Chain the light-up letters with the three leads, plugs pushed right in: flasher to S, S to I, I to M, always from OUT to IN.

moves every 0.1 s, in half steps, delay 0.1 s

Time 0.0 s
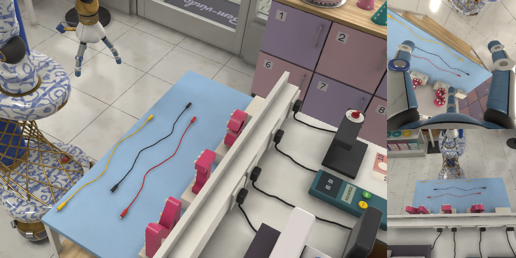C546 R431715531500600499547500588142t500418647i571541647m429541647e357655565

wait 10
B503502500
B510506498
B519511497
B527516495
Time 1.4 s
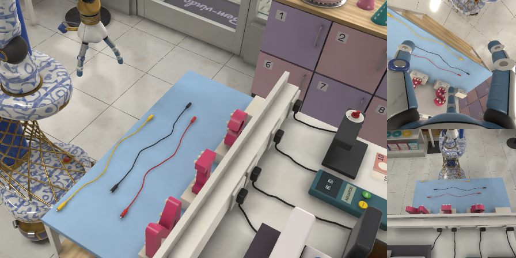C546 R434715530500600499547500588142t500418647i571541647m429541647e359655565

B535520494
B540524493
B543525493
B544526493
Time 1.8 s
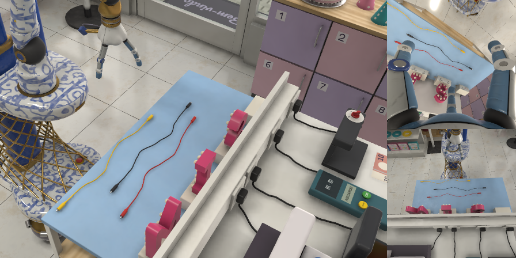C546 R451715529500600500549500587142t500418647i571541647m429541647e374655565

B542524493
B537522494
B531518495
B523514496
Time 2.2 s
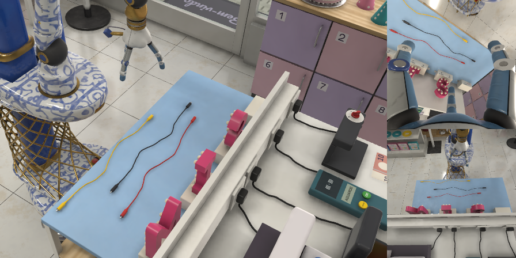C546 R469715528500600500550500586142t500418647i571541647m429541647e394655565

B514508498
hold
hold
hold
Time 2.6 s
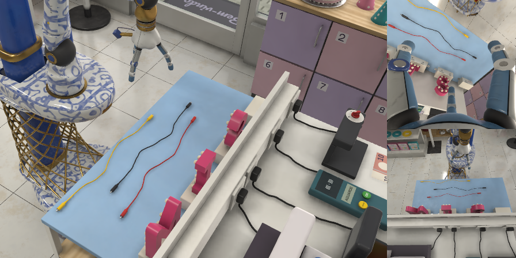C546 R474715528500600500551500586142t500418647i571541647m429541647e402655565

hold
hold
hold
R500502500
R500510500e500510500
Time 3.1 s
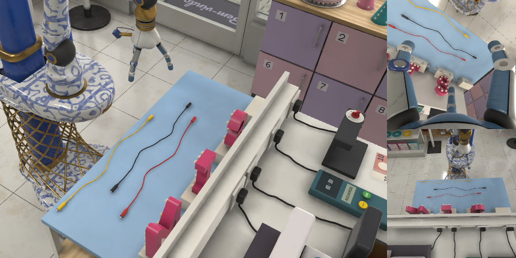C546 R474715528500600499551500586142t500418647i571541647m429541647e402655565

R500522500e500522500
R500532500e500536500
R500542500e500542500
R500554500e500544500
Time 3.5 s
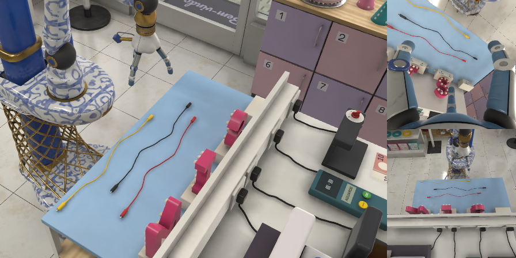C546 R474721528500600499551500586142t500418647i571541647m429541647e402659565

R500552500e500542500
R500544500e500542500
R500540500e500542500
R500542500e500542500
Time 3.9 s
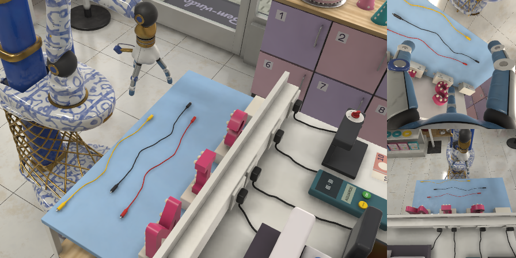C546 R474731528500600500551500586142t500418647i571541647m429541647e402668565

R500540500e500542500
R500540500e500542500
R500542500e500542500
R500542500e500542500
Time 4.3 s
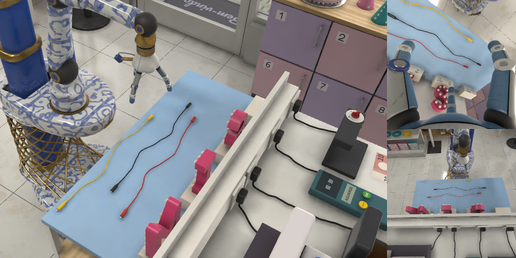C546 R474740528500600499551500586142t500418647i571541647m429541647e402677565

R500540500e500542500
R500538500e500542500
R500540500e500542500
R498542499e500542500
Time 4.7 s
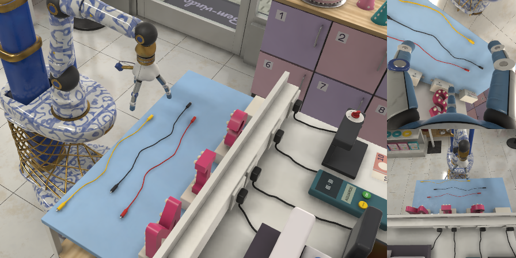C546 R474749528500600499551500586142t500418647i571541647m429541647e402686565

R498542499e500542500
R500538500e500542500
R500530500e500542500
R500520500e500532500
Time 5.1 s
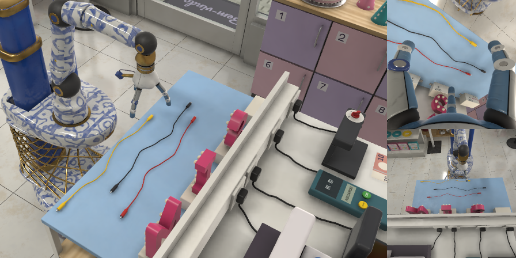C546 R474757528500600499551500586142t500418647i571541647m429541647e402694565

hold
hold
hold
hold
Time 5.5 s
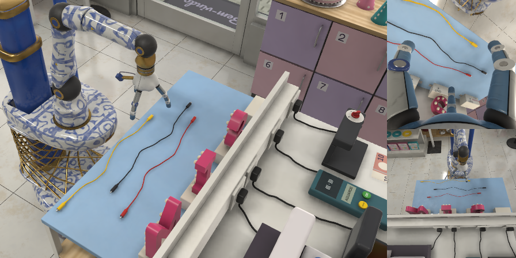C546 R474759528500600499551500586142t500418647i571541647m429541647e402699565

R515510505505510504500t500501500i499500500m501500500
R530520512511520506500t500507500i494497500m506497500
R549534518517530507500t500512500i490494500m510494500
R560542523521538507500t500511500i490494500m510494500
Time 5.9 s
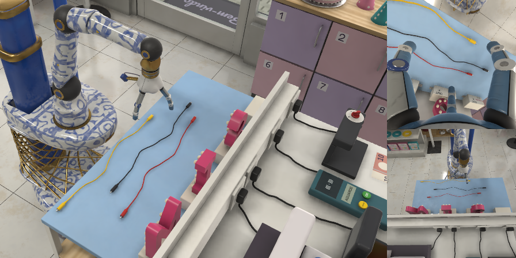C546 R478762529498600505559498581139t500422647i567539647m433539647e406699563

R570550524527546507500t500509499i491495499m509495499
R574552526530550505500t500506500i491495500m509495500
R576554526531550502500t500505500i491494500m509494500
R577556529530550499500t500505500i490494500m510494500
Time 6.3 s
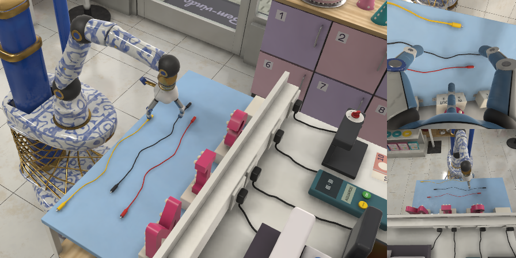C546 R493772535497597525582488555113t500434647i555532647m445532647e420704557

R573556528531552495500t500507500i490494500m510494500
R571558527530552493500t500508500i490495500m510494500
R564558525528550490500t500508500i490494499m510494499
R556558522525544489500t500508500i490494495m510494495
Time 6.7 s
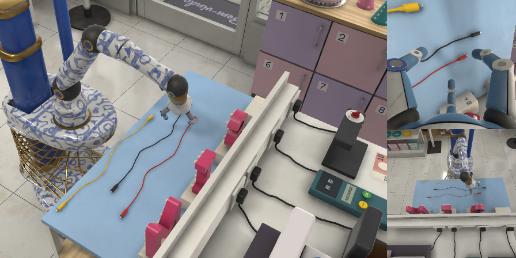C546 R509784542512590543596479519089t500442647i544525647m456525647e430709552

R543554518517530493500t500508500i490494491m510494491
R532546512508516494500t500509500i489494487m511494487
R519526506t500510497i490494490m510494490
R506508502t500512492i496498494m504498494
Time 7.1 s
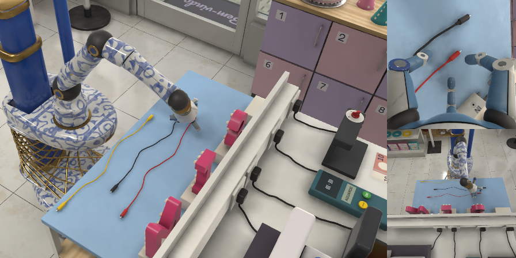C546 R518795546524584549596474498061t500453647i530517636m470517636e435713549

R500500500t500512489i496498498m504498498
R500500500t500512489
Rt500510495i497498499m503498499
Rt500506500i490494495m510494495
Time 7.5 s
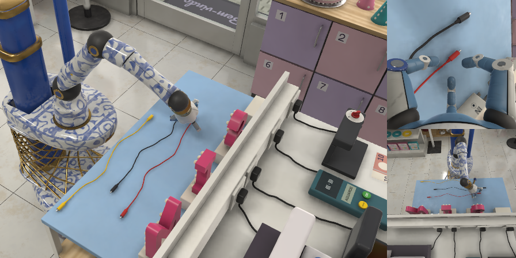C546 R518795546525584549596473498044t500468635i525515632m475514632e435713549

Rt500496502i499500500m501500500
Rt500498498i501501501
Rt500500497
R499502502t500504497i498499501m502499501
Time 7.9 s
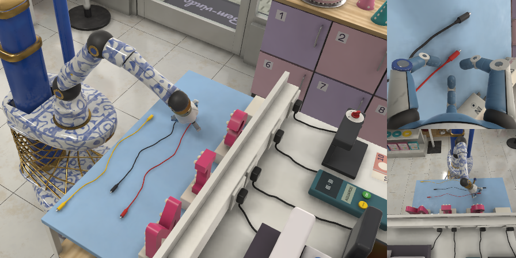C546 R518795546525584549596473498040t500469634i523513632m478513632e435713549

R501506504
R504510508i496497500
R505516512t500506500i496497500m504497500
R506520514i496497500m504497500
